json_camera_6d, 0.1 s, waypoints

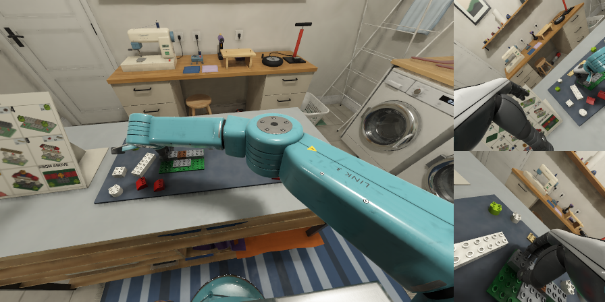R -216 12 558, 0 67 74, -13 -73 67, 25, tips 15 28 124, 24 68 125, 6 68 125. L -439 -66 175, 0 68 73, 12 73 -68, 96, tips 15 12 123, 21 -106 124, 4 -106 125. Base. Head -7 47. Camera 1317, 0 -68 -73
{"right": {"position": [-0.216, 0.012, 0.558], "rotation": [-0.992, 0.097, -0.083, -0.128, -0.732, 0.669], "gripper": 0.025, "thumb": [0.015, 0.028, 0.124], "index": [0.024, 0.068, 0.125], "middle": [0.006, 0.068, 0.125]}, "left": {"position": [-0.439, -0.066, 0.175], "rotation": [0.993, -0.087, 0.082, 0.120, 0.727, -0.676], "gripper": 0.096, "thumb": [0.015, 0.012, 0.123], "index": [0.021, -0.106, 0.124], "middle": [0.004, -0.106, 0.125]}, "base": [0.000, 0.000, 0.000], "head": [-0.120, 0.822]}

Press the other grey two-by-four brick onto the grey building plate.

{"right": {"position": [-0.216, 0.022, 0.567], "rotation": [-0.992, 0.092, -0.090, -0.129, -0.725, 0.676], "gripper": 0.012, "thumb": [0.018, 0.059, 0.111], "index": [0.022, 0.051, 0.121], "middle": [0.005, 0.053, 0.119]}, "left": {"position": [-0.439, -0.066, 0.175], "rotation": [0.993, -0.088, 0.081, 0.119, 0.727, -0.677], "gripper": 0.096, "thumb": [0.015, 0.012, 0.123], "index": [0.021, -0.106, 0.124], "middle": [0.004, -0.106, 0.125]}, "base": [0.000, -0.001, 0.000], "head": [-0.117, 0.822]}
